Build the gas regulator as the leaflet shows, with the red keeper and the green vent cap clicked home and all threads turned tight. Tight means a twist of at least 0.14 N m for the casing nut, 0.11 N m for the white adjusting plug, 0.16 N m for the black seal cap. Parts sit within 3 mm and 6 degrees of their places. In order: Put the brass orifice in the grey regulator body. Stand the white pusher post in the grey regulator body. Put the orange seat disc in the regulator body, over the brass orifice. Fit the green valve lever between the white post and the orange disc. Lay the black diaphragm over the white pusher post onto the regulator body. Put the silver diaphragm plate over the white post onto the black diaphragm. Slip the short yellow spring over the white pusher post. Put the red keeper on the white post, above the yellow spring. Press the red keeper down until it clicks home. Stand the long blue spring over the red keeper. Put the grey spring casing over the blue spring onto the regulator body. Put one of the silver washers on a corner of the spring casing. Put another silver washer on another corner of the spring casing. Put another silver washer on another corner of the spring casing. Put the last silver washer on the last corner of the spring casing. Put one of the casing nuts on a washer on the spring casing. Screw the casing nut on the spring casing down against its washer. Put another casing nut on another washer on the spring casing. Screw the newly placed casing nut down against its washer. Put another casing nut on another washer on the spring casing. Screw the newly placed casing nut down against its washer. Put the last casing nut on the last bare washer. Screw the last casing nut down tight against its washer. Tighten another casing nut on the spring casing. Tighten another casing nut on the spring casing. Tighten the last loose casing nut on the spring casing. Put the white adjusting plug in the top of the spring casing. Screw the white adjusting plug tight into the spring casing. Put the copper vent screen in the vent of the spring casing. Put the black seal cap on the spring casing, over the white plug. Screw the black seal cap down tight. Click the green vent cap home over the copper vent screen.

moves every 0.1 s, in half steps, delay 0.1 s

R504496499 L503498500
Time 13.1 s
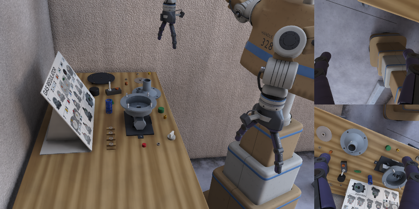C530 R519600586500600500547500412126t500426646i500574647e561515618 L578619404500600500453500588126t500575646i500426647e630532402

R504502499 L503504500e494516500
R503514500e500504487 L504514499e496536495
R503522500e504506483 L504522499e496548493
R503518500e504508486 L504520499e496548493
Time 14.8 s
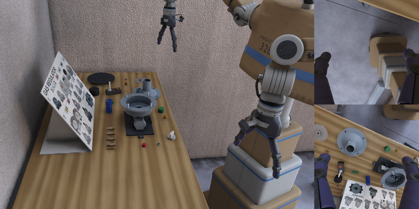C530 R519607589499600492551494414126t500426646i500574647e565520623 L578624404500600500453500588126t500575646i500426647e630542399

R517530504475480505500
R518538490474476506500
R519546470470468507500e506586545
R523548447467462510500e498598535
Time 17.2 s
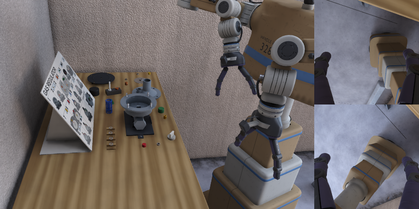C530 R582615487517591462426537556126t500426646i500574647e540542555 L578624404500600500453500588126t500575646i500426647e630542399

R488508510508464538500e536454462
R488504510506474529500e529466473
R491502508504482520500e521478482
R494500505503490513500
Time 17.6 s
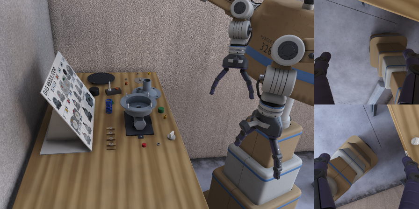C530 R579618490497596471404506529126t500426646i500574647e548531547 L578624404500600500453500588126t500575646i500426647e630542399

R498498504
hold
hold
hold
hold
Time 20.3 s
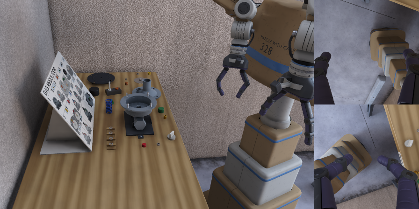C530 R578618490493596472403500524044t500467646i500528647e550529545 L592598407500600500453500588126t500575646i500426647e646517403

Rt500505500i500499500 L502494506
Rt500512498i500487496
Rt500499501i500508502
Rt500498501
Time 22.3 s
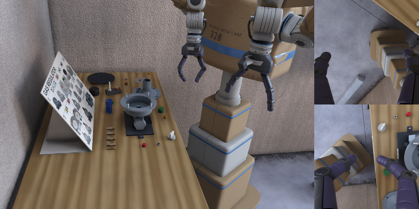C530 R541618521501596471400500497035t500474646i500526646e502529566 L577597445500600500431500572126t500575646i500426647e631517453

R500498503 B510445533
B509449530
B508458525
B506465521
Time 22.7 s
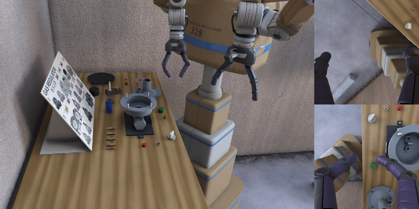C530 R526618530504596471401500487035t500474646i500526646e482529570 L569597457500600500424500565126t500575646i500426647e622517471

B504474516
B502484510
B501493504
hold
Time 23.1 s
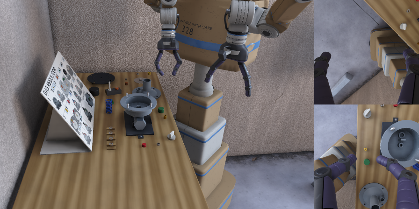C530 R520618533505596471401500483035t500474646i500526646e472529571 L566597462500600500421500562126t500575646i500426647e618517479

hold
R506516508
R512538514
R517562520
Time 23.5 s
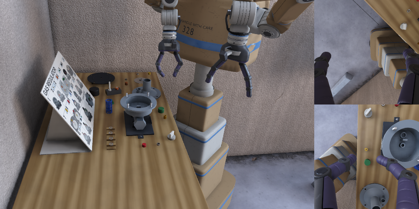C530 R521621533505596472401500483035t500474646i500526646e473530571 L566597462500600500421500562126t500575646i500426647e617517480

R525580523
R528586524
R529588525
R528590526
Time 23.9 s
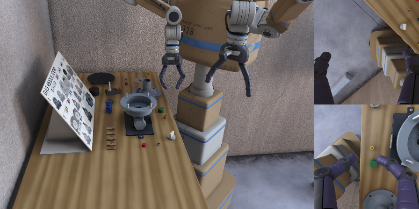C530 R526639537505596472401500483035t500474646i500526646e477542563 L566597462500600500421500562126t500575646i500426647e617517480

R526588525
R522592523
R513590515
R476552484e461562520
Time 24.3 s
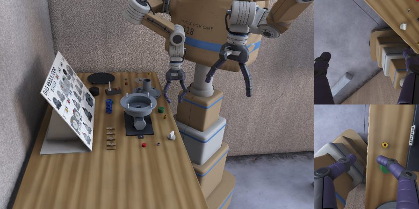C530 R532659542505596472401500483035t500474646i500526646e484560557 L566597462500600500421500562126t500575646i500426647e617517480

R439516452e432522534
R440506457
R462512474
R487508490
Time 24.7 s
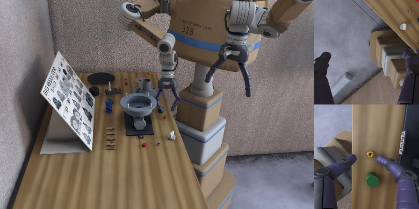C530 R522665534505596472401500483035t500474646i500526646e475567561 L566597462500600500421500562126t500575646i500426647e617517480

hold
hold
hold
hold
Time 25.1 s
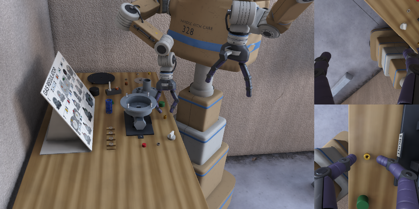C530 R521666533505596472401500483035t500474646i500526646e473568562 L566597462500600500421500562126t500575646i500426647e617517480

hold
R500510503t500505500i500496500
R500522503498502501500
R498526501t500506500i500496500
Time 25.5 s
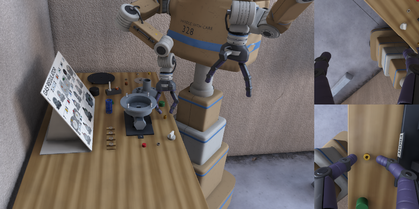C530 R521668533505596471401500483031t500476646i500524646e473569562 L566597462500600500421500562126t500575646i500426647e617517480

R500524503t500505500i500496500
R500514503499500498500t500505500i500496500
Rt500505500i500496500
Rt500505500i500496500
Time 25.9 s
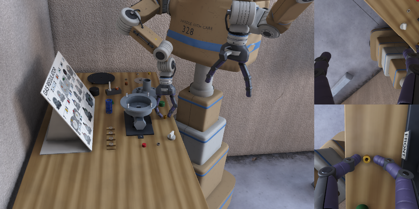C530 R521672533505596471401500484020t500483646i500519646e474573563 L566597462500600500421500562126t500575646i500426647e617517480

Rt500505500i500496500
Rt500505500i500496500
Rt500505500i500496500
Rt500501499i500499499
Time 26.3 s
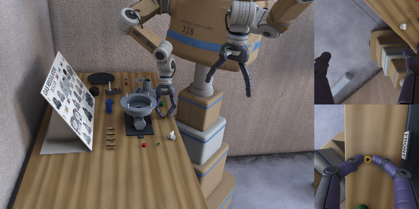C530 R521672533505595471401500484011t500488647i500516647e474573563 L566597462500600500421500562126t500575646i500426647e617517480

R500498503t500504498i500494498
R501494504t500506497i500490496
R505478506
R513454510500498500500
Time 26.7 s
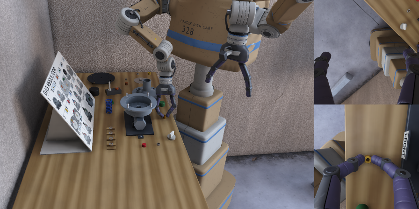C530 R521671533505595471401500484009t500489646i500515646e474573563 L566597462500600500421500562126t500575646i500426647e617517480

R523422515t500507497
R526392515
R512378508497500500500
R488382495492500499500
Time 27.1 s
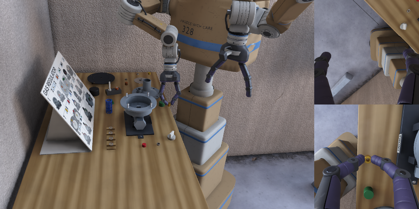C530 R525653535505595470401500483008t500489646i500515646e476561561 L566597462500600500421500562126t500575646i500426647e617517480

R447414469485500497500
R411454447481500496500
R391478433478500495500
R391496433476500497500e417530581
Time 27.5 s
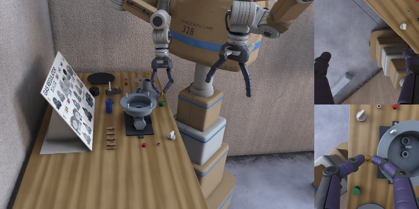C530 R512638526508591459401500483008t500489646i500515646e464549570 L566597462500600500421500562126t500575646i500426647e617517480

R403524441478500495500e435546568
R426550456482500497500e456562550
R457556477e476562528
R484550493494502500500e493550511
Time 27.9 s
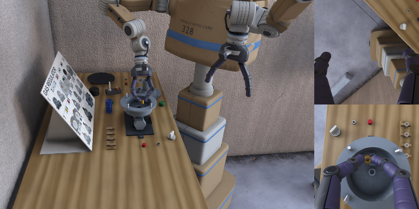C530 R493645514510584447401500483008t500489646i500515646e450558584 L566597462500600500421500562126t500575646i500426647e617517479

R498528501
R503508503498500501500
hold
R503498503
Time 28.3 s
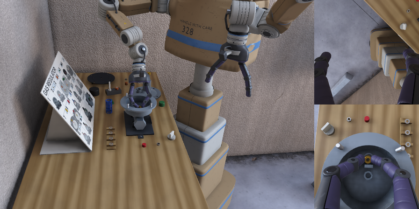C530 R492650513509584446401500483008t500489646i500515646e450565585 L566597462500600500421500562126t500575646i500426647e617517480

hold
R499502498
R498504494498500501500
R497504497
